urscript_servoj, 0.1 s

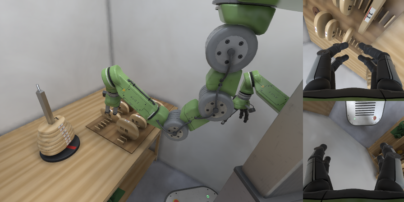R joints -17 -66 67 107 127 139 54, 260 -141 147, 0 0 -100, 0 100 0, 126, tips 18 -74 147, 18 74 147, -18 74 147, -18 -74 147. L joints 62 -6 30 102 75 -137 -14, 360 528 194, 45 7 -89, -87 26 -42, 24, tips 18 20 146, 18 -20 146, -18 -20 146, -18 20 146. Torso joints 748. Base. Camera -273 480 637, 82 -20 -53, -19 -98 8
servoj([-0.3005, -1.1474, 1.1729, 1.8626, 2.2180, 2.4183, 0.9485]) # right
rq_move(0) # right
set_thumb([0.018, -0.074, 0.147]) # right
set_index([0.018, 0.074, 0.147]) # right
set_middle([-0.018, 0.074, 0.147]) # right
set_ring([-0.018, -0.074, 0.147]) # right
servoj([1.0818, -0.0987, 0.5191, 1.7807, 1.3007, -2.3962, -0.2398]) # left
rq_move(207) # left
set_thumb([0.018, 0.020, 0.146]) # left
set_index([0.018, -0.020, 0.146]) # left
set_middle([-0.018, -0.020, 0.146]) # left
set_ring([-0.018, 0.020, 0.146]) # left
set_torso([0.748])
set_base([0.000, 0.000, 0.0000])

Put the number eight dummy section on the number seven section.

servoj([0.9239, -0.0967, 0.6385, 1.6164, 1.3912, -2.6557, -0.0797]) # left
rq_move(206) # left
